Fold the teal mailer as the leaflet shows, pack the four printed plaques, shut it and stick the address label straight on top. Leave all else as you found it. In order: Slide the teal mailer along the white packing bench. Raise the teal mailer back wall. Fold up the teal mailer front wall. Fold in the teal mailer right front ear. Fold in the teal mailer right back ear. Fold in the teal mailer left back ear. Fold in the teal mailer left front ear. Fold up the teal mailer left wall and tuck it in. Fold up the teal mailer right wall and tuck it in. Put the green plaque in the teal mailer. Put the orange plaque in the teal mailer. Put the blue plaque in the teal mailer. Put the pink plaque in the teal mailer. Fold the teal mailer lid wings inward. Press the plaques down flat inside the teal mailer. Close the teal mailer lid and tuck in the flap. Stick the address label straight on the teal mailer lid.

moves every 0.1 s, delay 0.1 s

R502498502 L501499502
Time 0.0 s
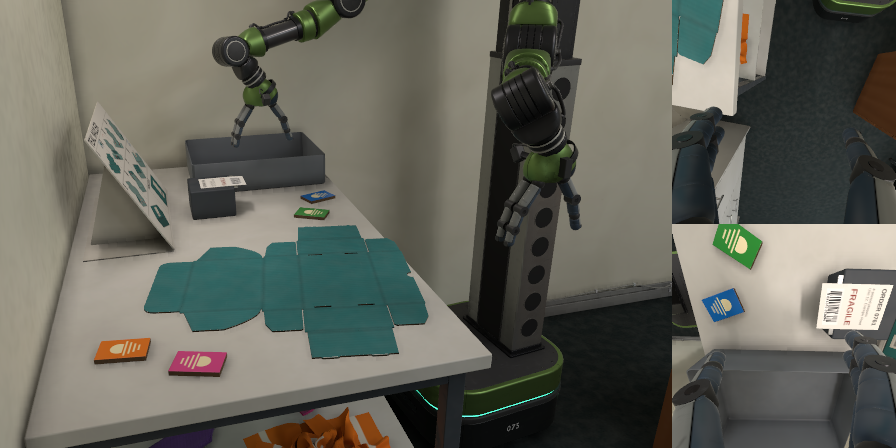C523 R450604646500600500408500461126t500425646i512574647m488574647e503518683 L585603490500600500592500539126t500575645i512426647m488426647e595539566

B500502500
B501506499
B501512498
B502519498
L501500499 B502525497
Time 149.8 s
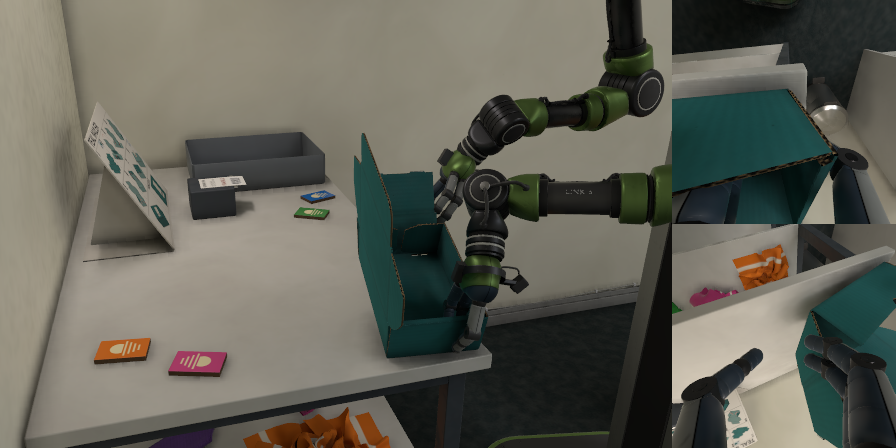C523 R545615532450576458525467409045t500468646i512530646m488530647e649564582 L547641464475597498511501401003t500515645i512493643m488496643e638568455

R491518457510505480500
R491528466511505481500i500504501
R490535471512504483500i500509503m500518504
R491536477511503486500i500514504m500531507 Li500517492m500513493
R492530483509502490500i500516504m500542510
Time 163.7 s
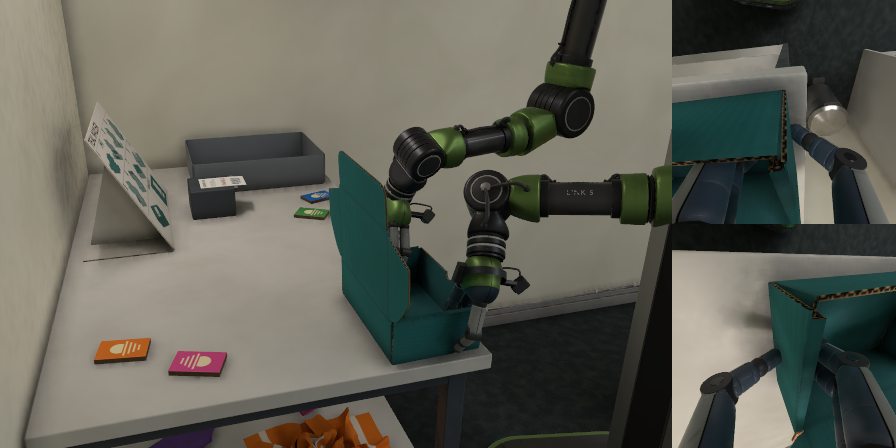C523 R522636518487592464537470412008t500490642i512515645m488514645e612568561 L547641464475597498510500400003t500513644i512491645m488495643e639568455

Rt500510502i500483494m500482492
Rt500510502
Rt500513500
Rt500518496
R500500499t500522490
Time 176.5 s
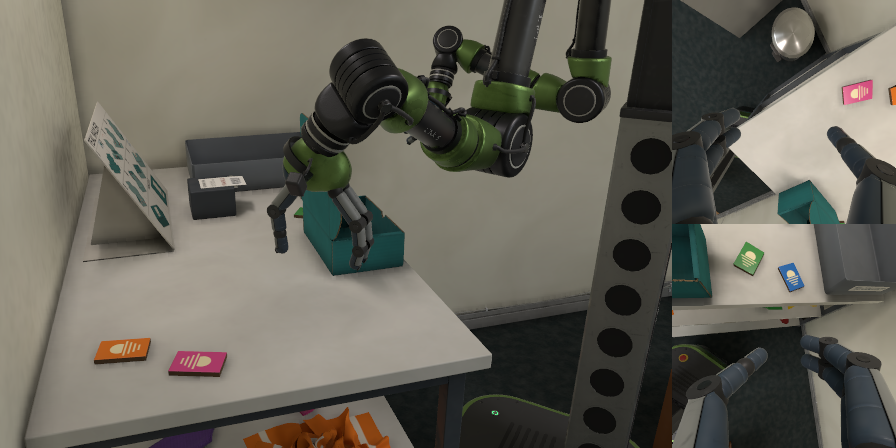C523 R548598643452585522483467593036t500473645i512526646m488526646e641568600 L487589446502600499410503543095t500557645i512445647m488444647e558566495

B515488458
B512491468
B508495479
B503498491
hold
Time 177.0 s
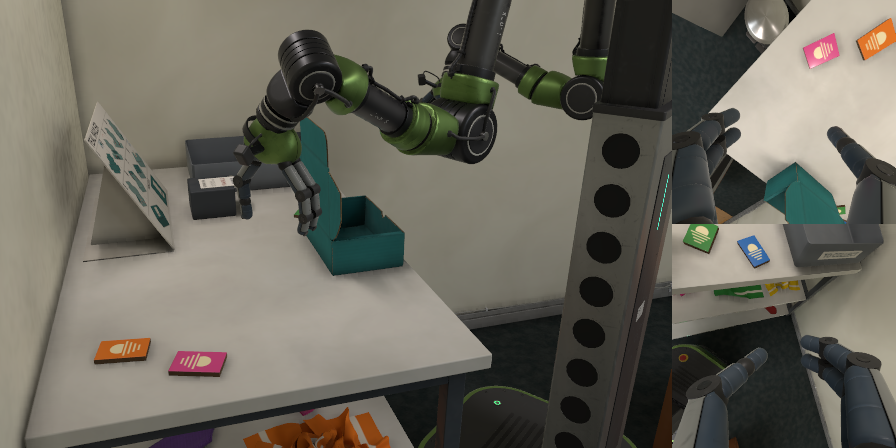C523 R556598657455585527493467594036t500473645i512526646m488526646e644568604 L475589467502600498415503552095t500557645i512445647m488444647e551566509

hold
hold
hold
hold
hold
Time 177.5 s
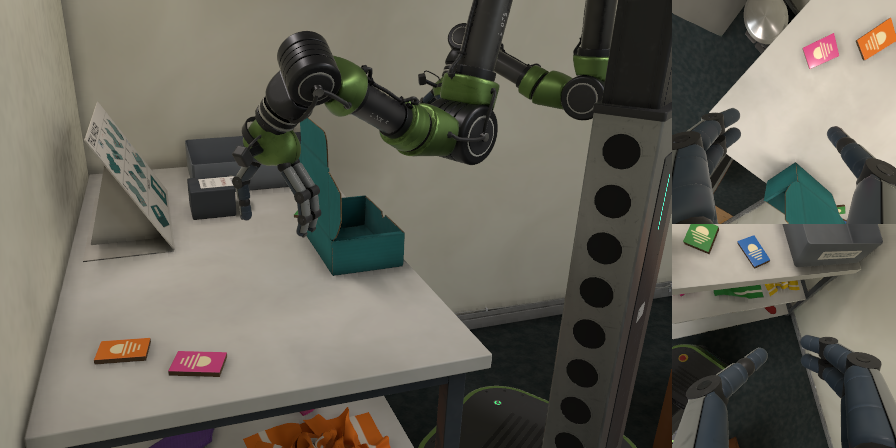C523 R556598656455585527493466594036t500473645i512526646m488526646e644568604 L475589466502600499415502552095t500557645i512445647m488444647e551566508

hold
hold
hold
R501503500e500503500 L502503500e500503500
R501510500e500510500 L501509500e500510500
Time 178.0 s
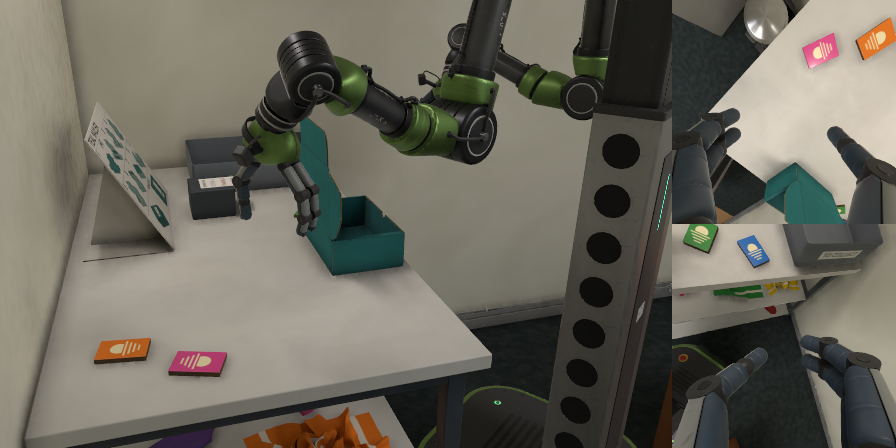C523 R556598656455585527493466594036t500473645i512526646m488526646e644569604 L475589466502600499415502552095t500557645i512445647m488444647e551566508

R501518500e500518500 L501518501e500518500
R502526500e501524499 L501525500e501524501
R501530500e501526499 L501530500e501526501
R501529500e501526499 L502529500e501526501
R501528500e500526500 L502527500e501526501
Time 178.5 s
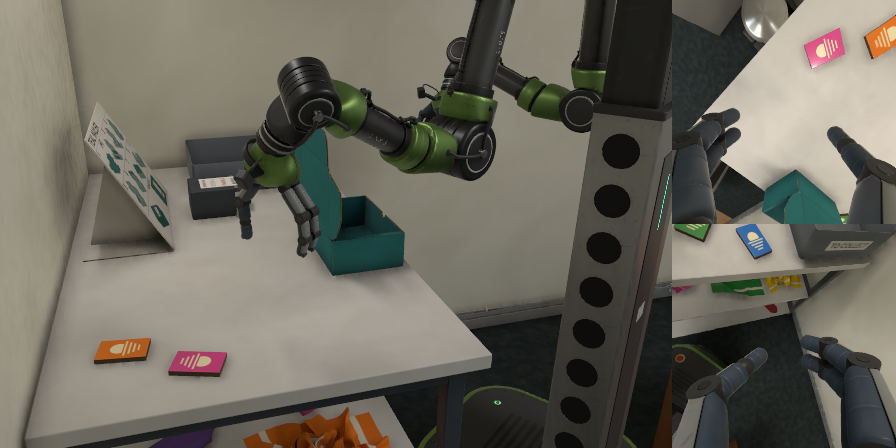C523 R556609656455585527493466594036t500473645i512526646m488526646e644578604 L475600467502600499415502552095t500557645i512445647m488444647e551575509

R502526500e500526500 L502525500e500526500
R502526501e500526500 L501525500e500526500
R501525501e500526500 L501525500e500526500
R501525500e500526500 L501525500e500526500
R501525500e500526500 L501525500e500526500
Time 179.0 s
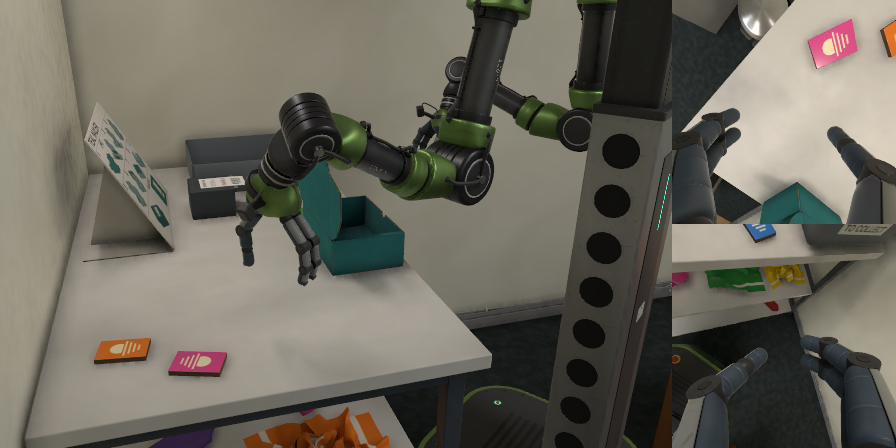C523 R556620656455585527493466594036t500473645i512526646m488526646e644589604 L475611467502600499415502552095t500557645i512445647m488444647e551587509

R501522500e499526501 L501521500e499526499
R501515500e498523501 L501515500e498522498
R501507500
hold
hold
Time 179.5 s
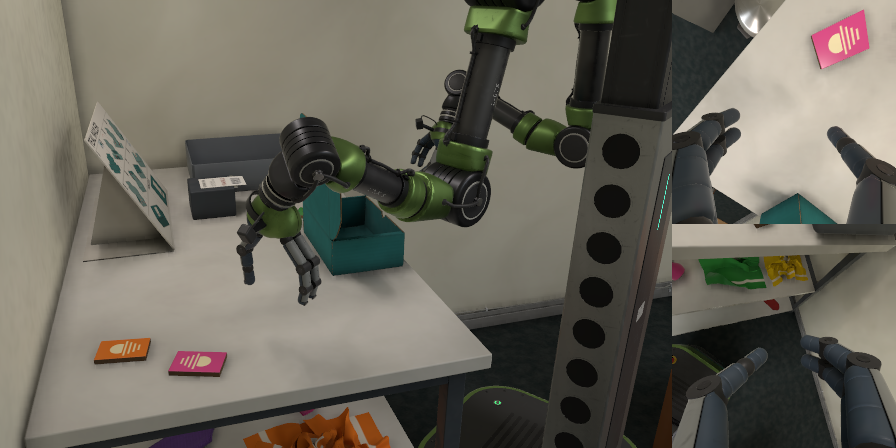C523 R556626656455585527493466594036t500473645i512526646m488526646e644597604 L475617467502600499415502552095t500557645i512445647m488444647e551594508

hold
R487499492498502498500t500493500i500507500m500507500 L489502499500496500500
R471498484496504495500t500484500i500515500m500516500 L475506498500492500500
R452497475494507493500t500484500i500515500m500516500 L459509498500487500500
R441496469493508491500t500490500 L450512497500484500500
R434495465492509490500 L445512497500482500500
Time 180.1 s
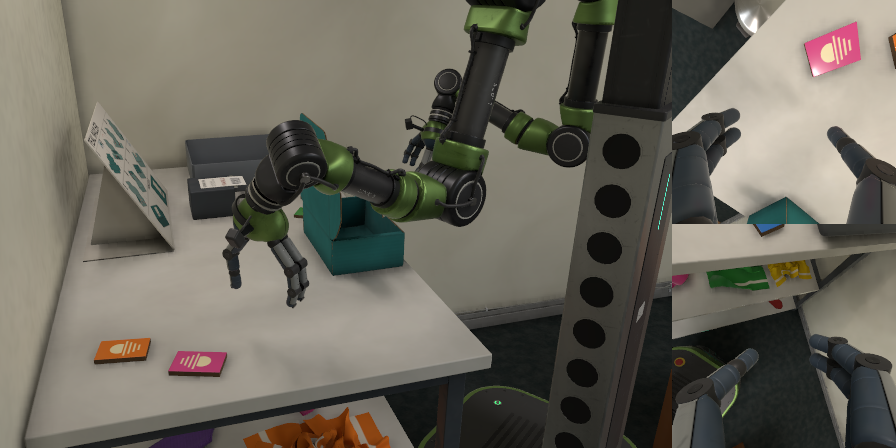C523 R545626650461589525496471596065t500458645i512540647m488540646e634597611 L466620466503600499410503543095t500557645i512445647m488444647e544592506

R433495464492509490500 L443513496500481501500
R433495463492509490500 L443512496499481501500
R433496464491509491500 L443512496499481501500
R433499464491509491500 L443512497499481501500
R434504465490509492500 L443512497499481501500
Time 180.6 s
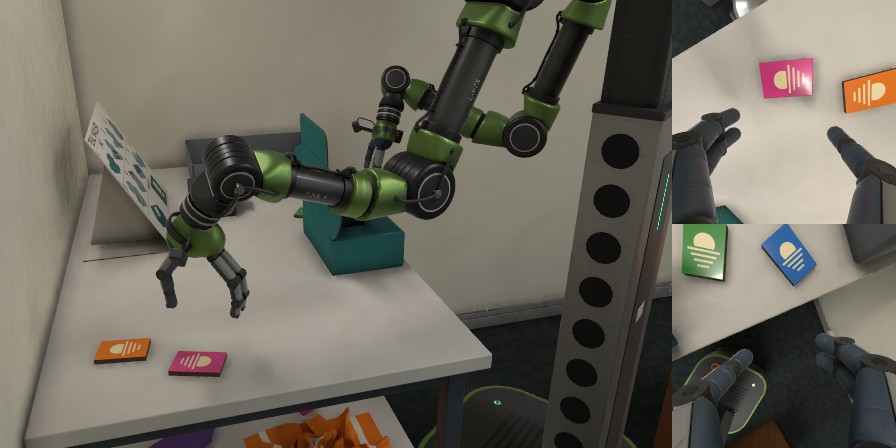C523 R516625635479596519506482598069t500456645i512542646m488543646e605590618 L441626464504600500401504517095t500557645i512444647m488444647e529585502

R435510465490510492500 L443512496499481501500
R437515467490510492500 L444512496500482501500
R443515471491508493500 L450510497500484501500
R453513476492507495500 L459508498499487501500
R471508484 L474504499499491502500
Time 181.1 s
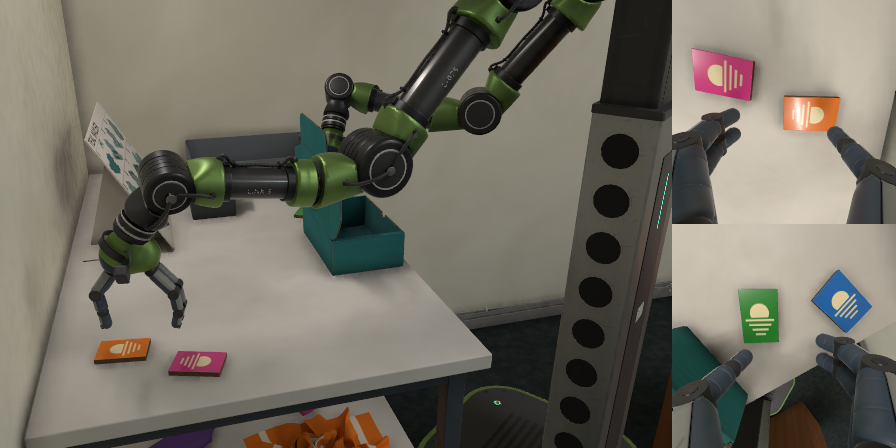C523 R489630621494600507518494598069t500456645i512542646m488543646e579574619 L417632463504600501401504490095t500557645i512444647m488444647e510572498

hold
R498501499499501501500
hold
hold
hold
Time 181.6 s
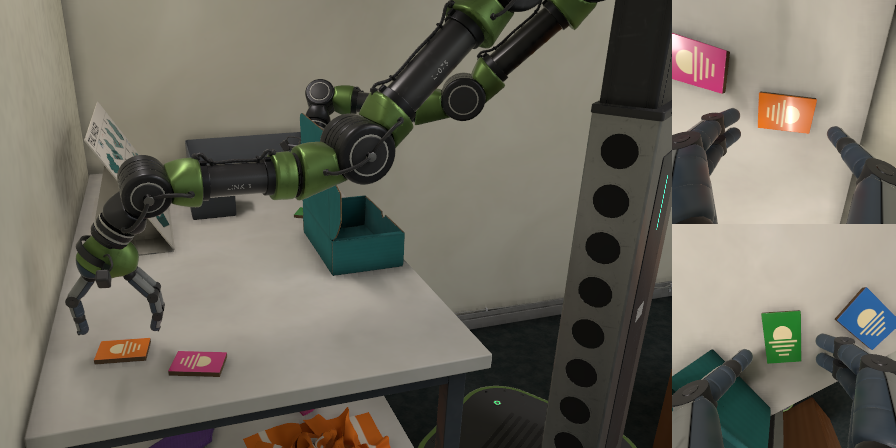C523 R483631618495600504521497598069t500456645i512542646m488543646e575571619 L412632463502600501401503484095t500557645i512444647m488444647e508570498

R501508500499501500500 L501507500
R502516500499502500500 L502515499500501501500
R503523500499502501500 L503522499
R503525501499502501500 L503523499500502501500
R503523500 L503520500500501501500
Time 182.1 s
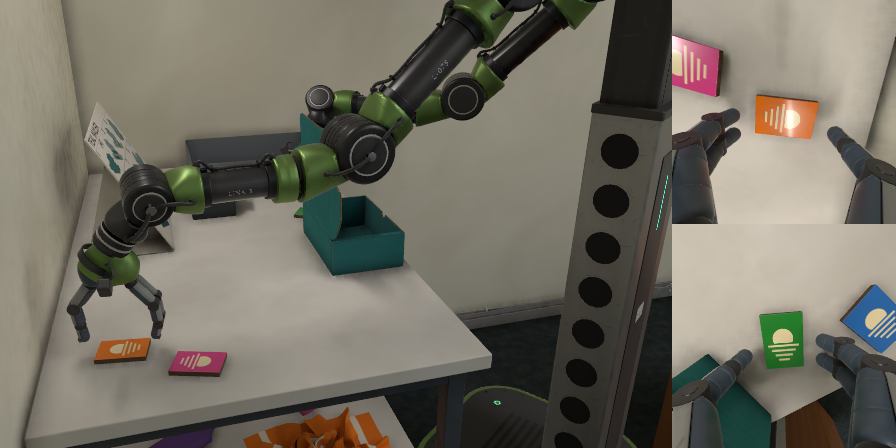C523 R483637618495600503523498597069t500456645i512542646m488543646e575571619 L412638462502600501401502485095t500557645i512444647m488444647e508570498

R502518500 L502516500
R502510500 L502509500
hold
hold
Lt500499501
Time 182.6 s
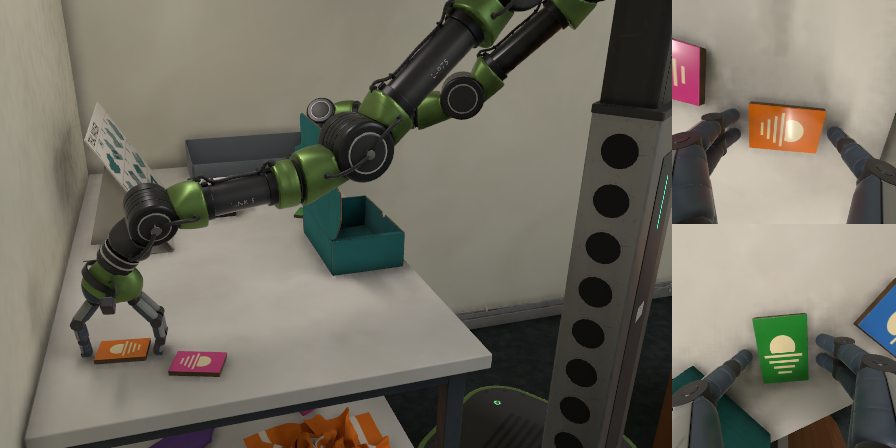C523 R483643618495600502524499597069t500456645i512542646m488543646e575571619 L412643462501600500401501486095t500557645i512445647m488444647e507569497

hold
Rm500501501
Rt500505500i500495500m500495500 Lt500495500i500504500m500505500
Lt500496500
Rt500505500i500495500 Lt500496500m500505500
Rt500505500i500495500m500495500 Lt500495500i500505500m500505500
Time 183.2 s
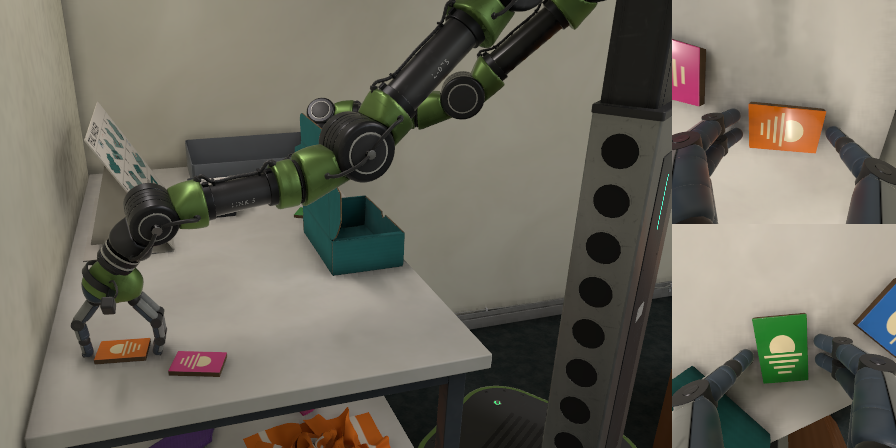C523 R483643618495600502524499597064t500459645i512539646m488540646e575571619 L412643462501600500401501486090t500555646i512446647m488448647e507569497

Rt500505500i500495500m500495500 Li500505500m500505500
Rt500505500i500495500 Lt500495500i500505500m500505500
Rt500505500i500495500m500495500 Lt500495500i500505500m500505500
Rt500505500i500495500 Lt500494500i500505500m500505500
Rt500500501i500500501m500495500 Lt500494500i500505500m500506500
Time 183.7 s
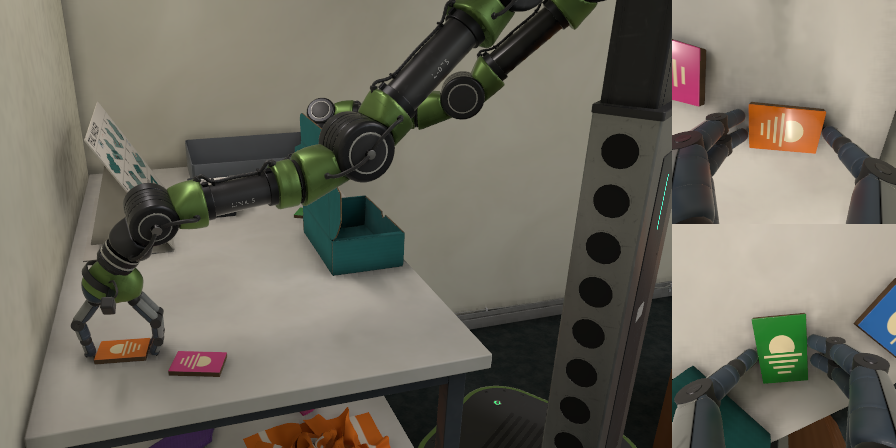C523 R483643618495600502524499597054t500463645i512533647m488535646e575571619 L412643462501600500401501486081t500551645i512451646m488454646e507569497

Ri500501500 Lt500499500i500505500
Rm500496501 Li500506500m500501500
Rt500503499i500497499m500499500
Rt500507499i500494499m500497500 Lt500497500i500501500m500502500
Rt500512498i500491499m500494499 Lt500492500i500504500m500505500
Rt500512498m500492499 Lt500488500i500508500m500509500
Rt500512498i500491499m500491499 Lt500486500i500509500m500510500
Ri500490498 Li500510500m500511500
Li500510500
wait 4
R502496500 L502499501
R502488500 L503494502
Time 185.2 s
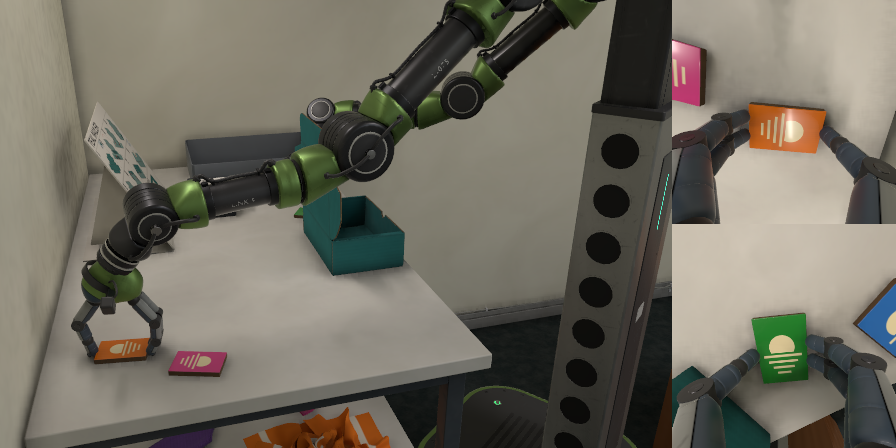C523 R483643618495600502524499597050t500465645i512531647m488532646e575571619 L412643462501600500401501486075t500548645i512456646m488456647e507569497

R504474498500498500500 L508486504500502500500
R509458496500494500500 L516476508500504500500
R520450493500490500500t500509499i500492499m500492499 L529469515500508500500
R534450489500487500500t500507499i500493499m500493499 L541467522500511500500
R537463486500487500500t500501502i500499502m500498501 L542473522500511500500
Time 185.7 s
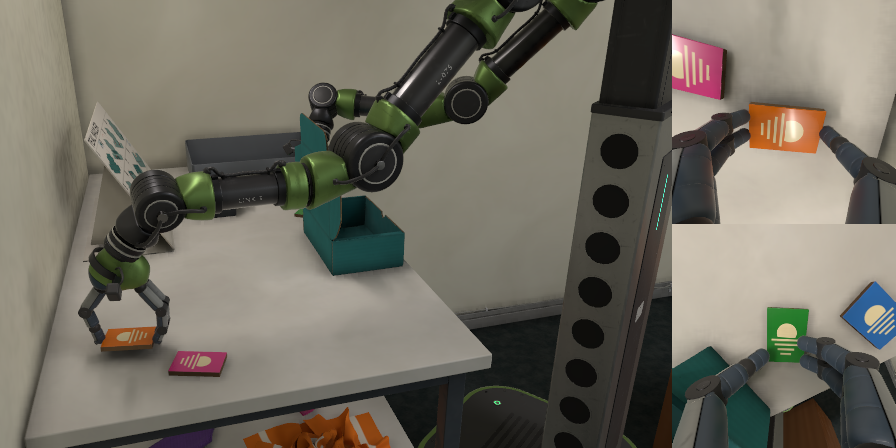C523 R487629616494600502516499599026t500478643i512520645m488522645e580576618 L418635466501600500400501492075t500548645i512456647m488456647e517579501

R526479489t500500502i500499502m500498501 L529483514
Rt500501502i500499502m500498502
Rt500503501i500496501m500497501
Rt500504500i500495500m500496500
Rt500505500i500494500m500494500
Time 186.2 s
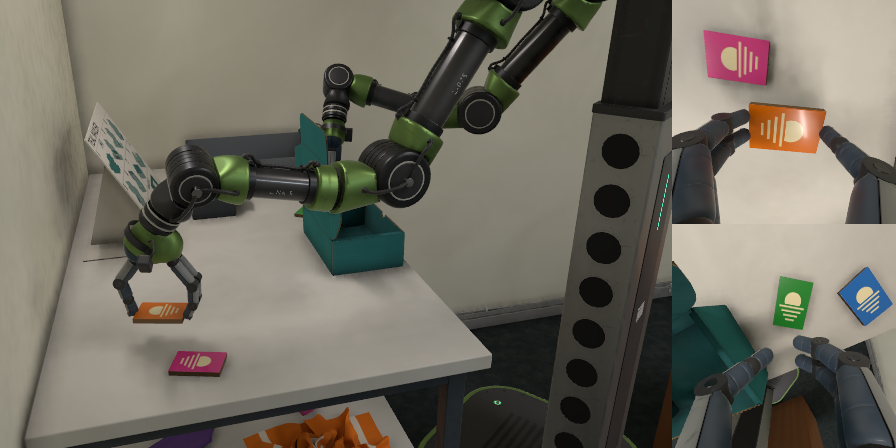C523 R495622613494600502507499600020t500481646i512517647m488518647e584579617 L427630470501600500400501500075t500548645i512456647m488456647e523583504

Rt500505500i500494500 L502498501
Rt500505500i500494500m500495500 L502498500
Rt500505500i500494500m500494500
Rt500505500i500494500m500494500 L501499500
Rt500505500i500495500m500494500
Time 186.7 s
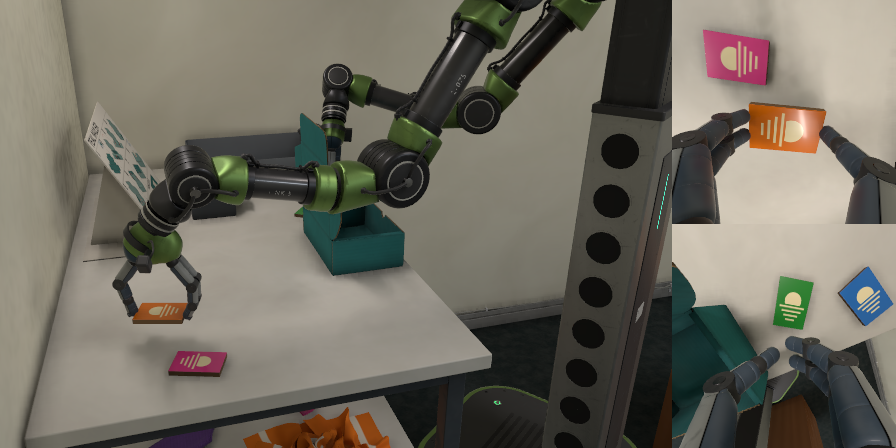C523 R495622613494600502507499600004t500488645i512508647m488510647e584579617 L427630470501600500400501500075t500548645i512456647m488456647e523583504

Rt500495500i500507500m500505500 L503498501
R499500501500501500500t500485500i500517500m500515500 L512496506500503500500
R497502502500503500500t500478500i500523500m500523500 L523495512500506500500
R495504504500505500500t500475500i500526500m500527500 L535493518500509500500
R494505504500506500500t500481500i500521500m500520500 L542492523500510500500
